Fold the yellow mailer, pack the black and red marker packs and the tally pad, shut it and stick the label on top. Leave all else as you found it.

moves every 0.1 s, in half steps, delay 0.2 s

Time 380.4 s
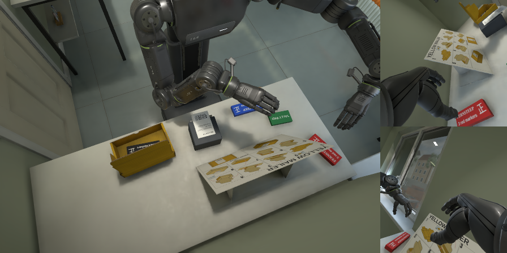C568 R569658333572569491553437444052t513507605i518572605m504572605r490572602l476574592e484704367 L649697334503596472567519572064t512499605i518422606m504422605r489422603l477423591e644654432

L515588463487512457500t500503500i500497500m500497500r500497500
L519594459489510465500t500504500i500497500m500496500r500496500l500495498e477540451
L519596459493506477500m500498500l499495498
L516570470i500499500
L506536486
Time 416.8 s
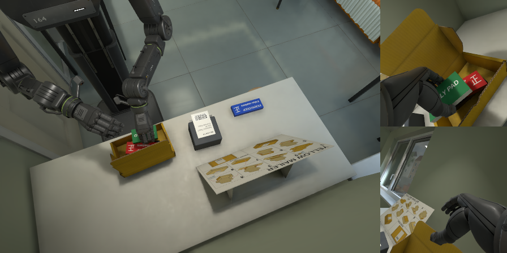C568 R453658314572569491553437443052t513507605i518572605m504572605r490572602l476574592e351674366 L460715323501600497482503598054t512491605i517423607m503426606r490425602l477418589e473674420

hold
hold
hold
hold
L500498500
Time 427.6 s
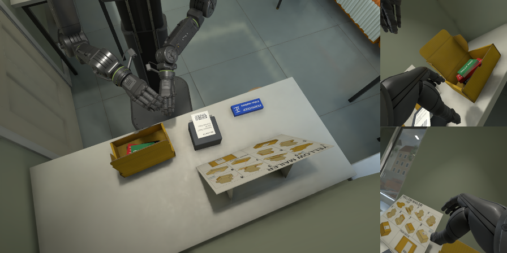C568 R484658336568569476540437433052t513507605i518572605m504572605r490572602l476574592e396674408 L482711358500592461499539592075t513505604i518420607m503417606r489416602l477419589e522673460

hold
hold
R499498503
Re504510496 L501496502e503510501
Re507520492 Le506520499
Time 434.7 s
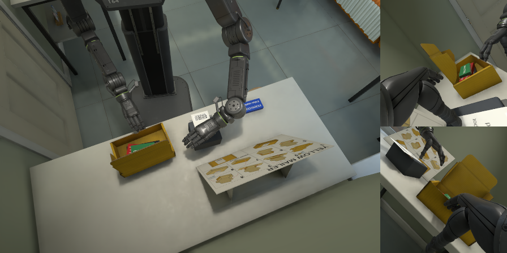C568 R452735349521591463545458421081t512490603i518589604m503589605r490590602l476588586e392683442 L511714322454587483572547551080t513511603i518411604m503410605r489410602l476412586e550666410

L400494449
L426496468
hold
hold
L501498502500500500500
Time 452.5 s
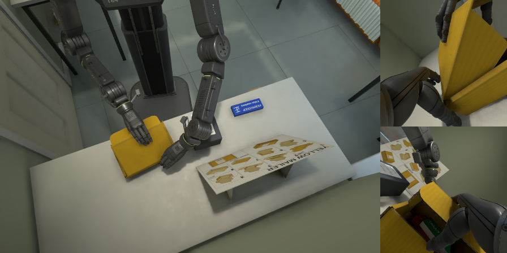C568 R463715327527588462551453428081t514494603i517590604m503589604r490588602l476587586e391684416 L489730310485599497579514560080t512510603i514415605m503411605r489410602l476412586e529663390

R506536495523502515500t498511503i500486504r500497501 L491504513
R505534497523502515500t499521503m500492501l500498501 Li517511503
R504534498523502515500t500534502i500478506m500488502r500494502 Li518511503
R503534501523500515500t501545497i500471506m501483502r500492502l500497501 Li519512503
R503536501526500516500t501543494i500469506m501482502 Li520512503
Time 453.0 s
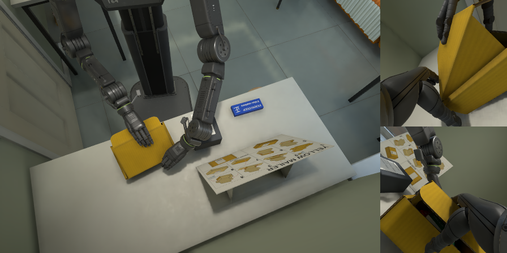C568 R463716327523591467553460425081t514492603i517595602m503593604r489591601l476585587e391684414 L490731309485599497578513561080t512510603i510415604m501410605r489410602l476412586e529663390

R501538502530502519500
R500540504533502521500t499525498i501472507m501483503r501492502
R499542507538502526500t498513501i501478507m501486503r501493502
R497544508545502531500t499506501i500489505m501492502r500496502l500499501e519494445
R498546510554502536500t500503500i500499501m500497501r500498501l500499500
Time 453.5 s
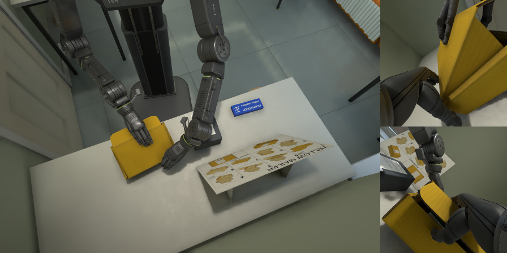C568 R463716328520594471554465424071t516512602i516597601m502596603r489593600l476585587e391684413 L489731309485599497578513561080t512510603i510414604m501410605r489410602l476412586e529663390

R501544506551502535500t500503499r500496502l500499500
R504500498496500497500r500494503 L500500500500500500500m502501500
R503494492t498501500
Ri500493504r500493503 Lm502500500
Ri500495503m500493502r500496501 Li509505500m501500500
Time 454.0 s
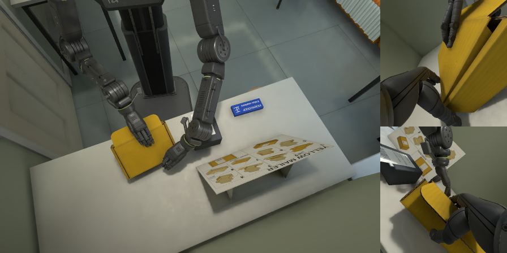C568 R462718331510598483557480420080t517511602i516603597m502603600r489600598l476588586e391683409 L490732309485599498578513562080t512510603i513419606m502410605r489410602l476412586e529664390

Rt498506499r500496501 L496496509i507502499
Rt496508501i501488505m501489503r501494503l500498501 Li506500499
Rt496510500i500487505r501493503 Li505500500
Rt496510501i500488505m500490503r501494502 Li504499500
Rt497511500i500490504 Li503499500
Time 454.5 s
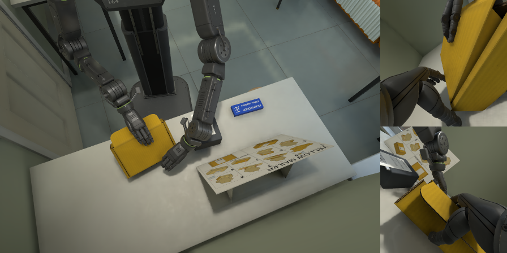C568 R462717330515596477557473422080t517505604i518597601m503597603r489595601l477586587e389683411 L490731308486599497577513563080t513510603i524423607m503410605r489410602l476412586e530663390

Rt498511500r500496501 Li502498499
Li502497499
Li502496499
Rt498509500m500491502r500495502 Li502497500
Rt499507500i500491504 Li501497499
Rt499506500i500492503m500492502l499499501 Li501496499
Rt498505500 Li501495498
Li502495499
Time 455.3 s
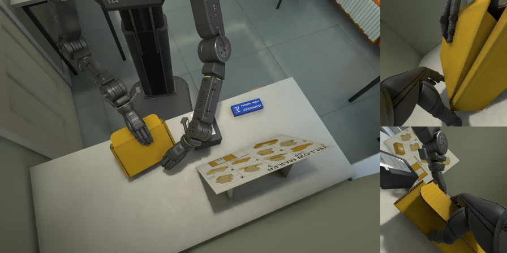C568 R462716330515596477556473422079t517505604i518597601m503597603r489594601l477585587e389683411 L490731309486599497578513562080t513510603i521421607m503410605r489410602l476412586e530663390

Rt497504500l499500500 Li501495499
Rr500496501
Rt497503500l500501500 Li500497499
Rl500501499
Li500498499
Rm500493502l500499501 Li500498500
Li500499500
hold
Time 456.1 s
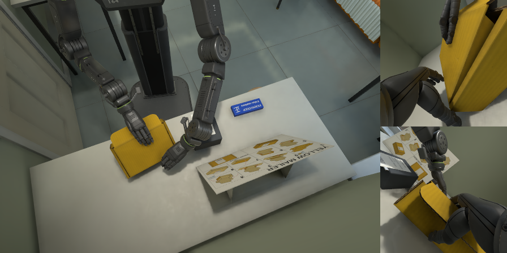C568 R462716330515596477556473422079t516505604i518597601m503597603r489594601l477585587e389683411 L490731309486599497578513561080t513510603i518418606m503410605r489410602l476412586e530664390

Rl500501500 Li501500500
Li501500500
Li501501500
Rl500499500
hold
Rl500499501 Li501501500
Li501501501
Li501502501
Rl500501500
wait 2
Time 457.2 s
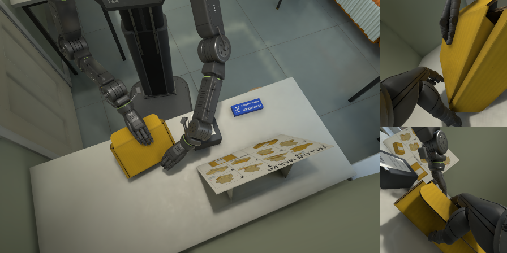C568 R462716330515596477556473422079t516505604i518597601m503597604r489594601l477585587e389683411 L490731309485599497578513561080t512510603i517420606m503410605r489410602l476412586e530663390

Rl500499500
hold
Li501501500
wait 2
Li501502501
hold
Li501501500
Li501500499
Li501499499
Li501499500
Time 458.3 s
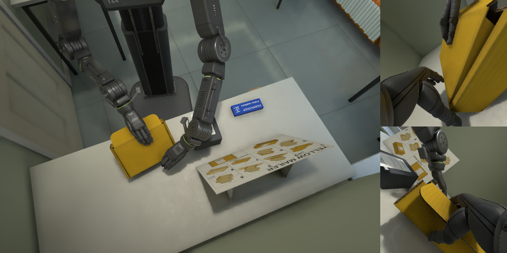C568 R462716330515596477556473422079t516505604i518596601m503597604r489594601l477585588e389683411 L490731309485599497578513561080t512510603i517420606m503410605r489410602l476412586e530664390

hold
Li501501500
Li501501500
hold
hold
Li501501501
Li501502501
hold
hold
Li501501500
Li501500500
hold
hold
hold
Li502500500
hold
Li502499500
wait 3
Li501499499
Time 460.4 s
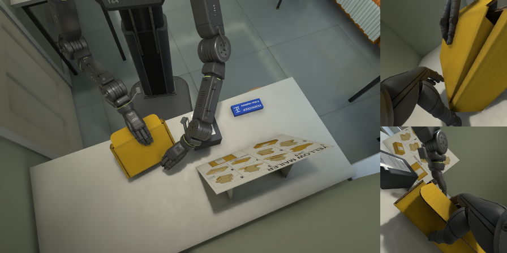C568 R462716330515596477556473422079t516505604i518596601m503597604r489594601l477585588e389683411 L490731309485599497578513561080t512510603i518418606m503410605r489410602l476412586e530664390

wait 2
Li501501501
hold
Li501502501
Li501500499
Li501499499
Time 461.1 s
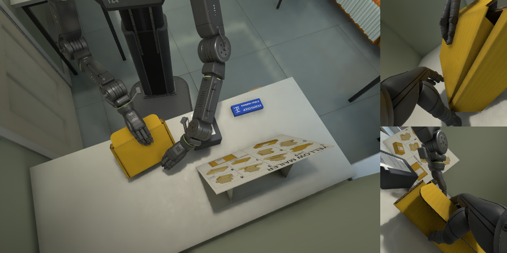C568 R462716330515596477556473422079t516505604i518596601m503597604r489594601l477585588e389683411 L490731309485599497578513561080t512510603i517419606m503410605r489410602l476412586e530664390

hold
Li501501501
hold
Li501502501
Li502500500
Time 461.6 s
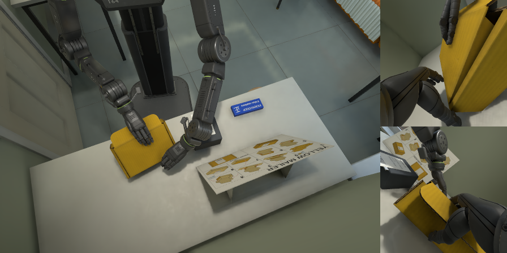C568 R462716330515596477556473422079t516505604i518596601m503597604r489594601l477585588e389683411 L490731309485599497578513561080t512510603i517419606m503410605r489410602l476412586e530664390

hold
Li502499499
hold
Li501500500
Li501501501
Li501502501
Li501501500
Li502500500
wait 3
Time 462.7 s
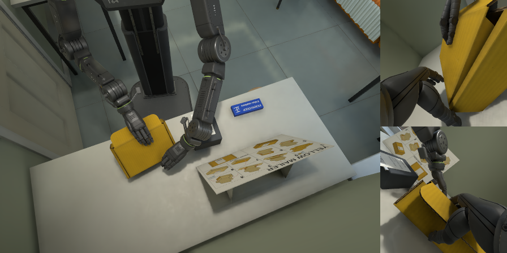C568 R462716330515596477556473422079t516505604i518596601m503597604r489594601l477585588e389683411 L490731309485599497578513561080t512510603i517419606m503410605r489410602l476412586e530664390

Li501500500
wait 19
Li502501500
hold
hold
Li501502501
hold
hold
Li501500500
hold
Li502499499
hold
Li502499500
Li501501501
Li501502501
Li501500500
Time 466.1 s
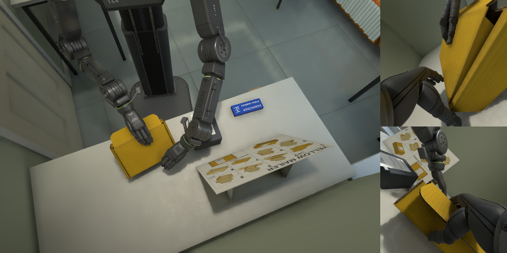C568 R462716330515596477556473422079t516505604i518596601m503597604r489594601l477585588e389683411 L490731309485599497578513561080t512510603i517418606m503410605r489410602l476412586e530664390

hold
hold
Li502499500
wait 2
R498510501501500502500 L502500499
R496512504497500499500 L502500495
R493518508491502496500 L504498491
R492524511485502492500 L504498489i501499499
R491530513480502488500 L504498491i499495499
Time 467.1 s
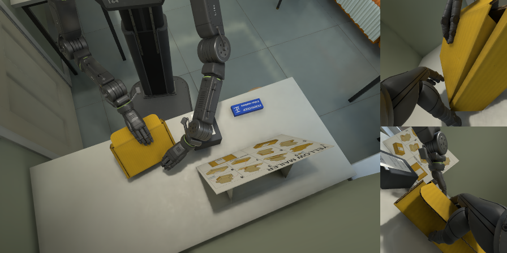C568 R462717330516596476556471422079t516505604i518596601m503597604r489594601l477585588e389683411 L490731309485599497578513561080t512510603i519418606m503410605r489410602l476412586e529663389

R491532513478500487500 Li499493498
R491532513478500487500
R492532511478500488500
R494534510478500488500
R494534510478500487500
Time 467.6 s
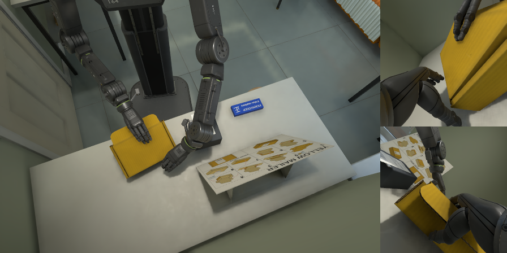C568 R460722332526587458551451430078t516506604i517596601m503596604r489594601l477584588e389684422 L491731307485599497578513561080t512510603i518414605m503410605r489410602l476412586e528662388

R496534509478500488500
R496532506480502488500
R496530506482502491500
R497528504484500490500
R497526504485500492500i500495502
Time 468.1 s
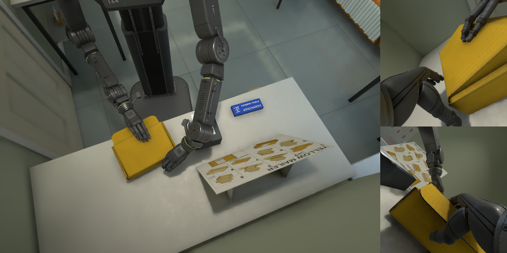C568 R460728333534575444545434439075t514507604i517594602m503595604r489592601l477584588e394685429 L491731307485599497578513561080t512510603i518414605m503410605r489410602l476412586e528662388

R497522504487500493500
R497520504490500494500r500498501
R499518503491500496500t500504501m500495501
R499510503494500496500t500502500i500499500m500498500r500499500l499500500
R499498503t500499500i500501500m500501500r500501500l500501500
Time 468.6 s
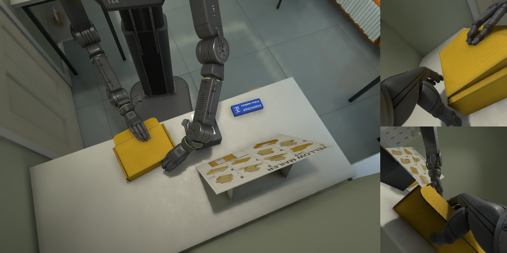C568 R460732333539567437541426446075t514506604i517593603m503594605r489591602l477583588e398686429 L491731307485599497578513561080t512510603i518414605m503410605r489410602l476412586e528662388

R499490503t500498500l500502499
R502488499t500499500m500500501r500500499l500501500
R504490498m500499500 L501498502
R504490496t500499500l500501499
Rt500490500i500499500r500500501l500505497
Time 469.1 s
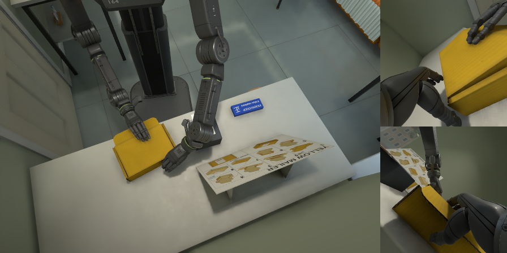C568 R460731333539566436540425448076t514505604i517593603m503594605r489591601l477584588e399686429 L491731307485599497578513561080t512510603i518414605m503410605r489410602l476412586e528662388

Rt500483498i500498501m500498500l500504498
Rt499482497i501498501m500497501
Rt499487496i501498501r500499500
Ri501497501
Rt500499499i500496501m500497500
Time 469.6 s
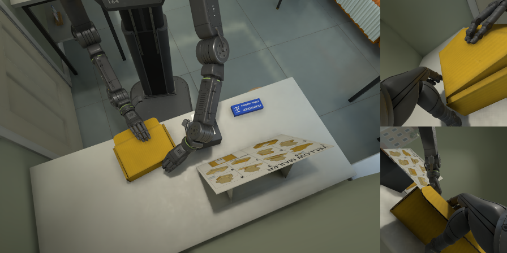C568 R460730333539566436540425448081t513486602i517592603m503592605r489591602l477588586e399686429 L491731307485599497578513561080t512510603i518414605m503410605r489410602l476412586e528662388

Rt500503501i500496502
Rt499505502i500495502m501496500
Rt500506502
Rt500506502i500494502m501496501
Rt500505502
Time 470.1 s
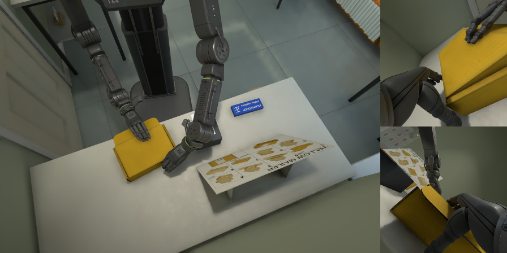C568 R460730333539565435540425448081t513485601i518591603m503591605r489590602l477588586e399686429 L491731307485599497578513561080t512510603i518414605m503410605r489410602l476412586e528662388

Rt499505502m500497501
Rt500505502
Rt500505502
Rt500505501i500495502
hold
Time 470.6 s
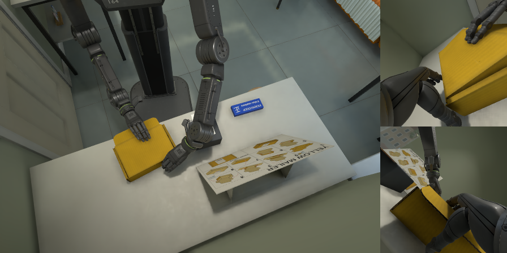C568 R460730333539565435540425448081t513491604i518590604m504590605r489590602l477588586e399686429 L491731307485599497578513561080t512510603i518413605m503410605r489410602l476412586e528662388

Ri500494502
hold
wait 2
Rt500500499m500497500
hold
hold
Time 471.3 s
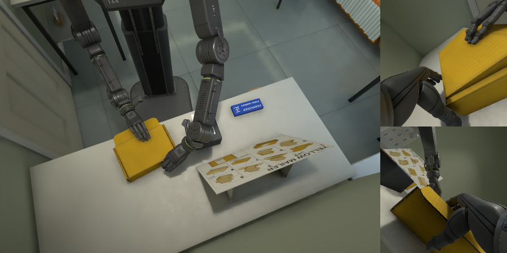C568 R460730333539565435540425448081t513494604i518589604m504590605r489590602l477588586e399686429 L491731307485599497578513561080t512510603i518413605m503410605r489410602l476412586e528662388

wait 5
Rm499499500
Rm499499501
hold
Ri500496501
hold
Rm500499500
Ri500495501
Ri500494501
hold
Ri500492502
Ri500490503
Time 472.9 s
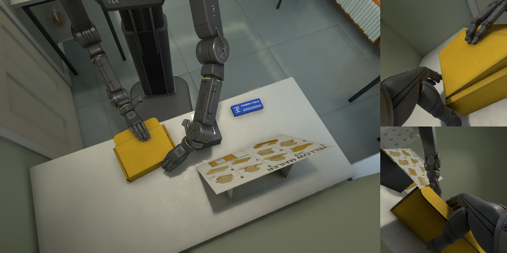C568 R460730333539565435540425448081t513493603i518588604m503589606r489590602l477588586e399686429 L491731307485599497578513561080t512510603i518412605m503410605r489410602l476412586e528662388

Ri500488503m501499499
hold
Rm500501500
hold
hold
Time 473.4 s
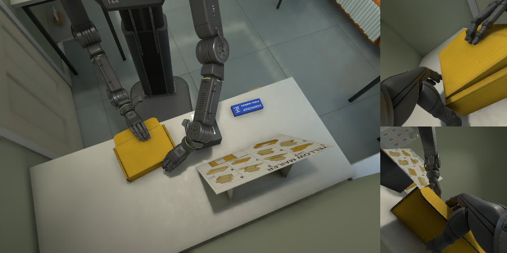C568 R460730333539565435540424448081t513493603i518587605m503590605r489590602l477588586e399686429 L491731307485599497578513561080t512510603i518412605m503410605r489410602l476412586e528662388

hold
hold
hold
hold
hold
hold
hold
hold
hold
hold
hold
Ri499489502
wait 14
Ri500489503
hold
R496496506i500489502 L502500504498504501500
R492490515 L504500507499508503500
R488486524504498500500 L505500509497510504500
R485484532510498502500
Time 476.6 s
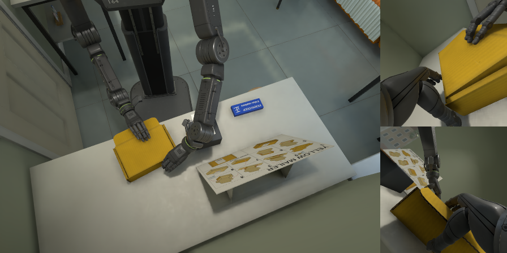C568 R460730333539565435540424448081t513493603i518584605m503590605r489590602l477588586e399686429 L491731307485599497579514560080t512510603i518412605m503410605r489410602l476412586e528662388

R484482535518496504500i500493502
R486480534526494507500t500499501i500495501
R490478525530494511500t500497501
R496478513533496517500t500496500i500499500
R499482507526498516500i500501500
